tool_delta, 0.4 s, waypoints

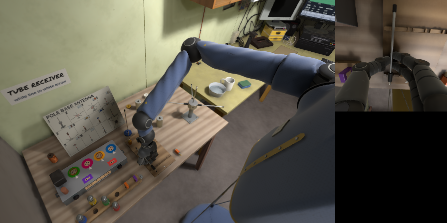R -56 987 495, -1 100 0, 75 0 67, 0, tips 0 -12 176, 15 11 178, -15 11 178. Base. Camera 1837, 5 74 67, 100 -6 0

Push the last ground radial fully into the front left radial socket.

R500505485500500507499t500509496i500495498m500493497 B500500500
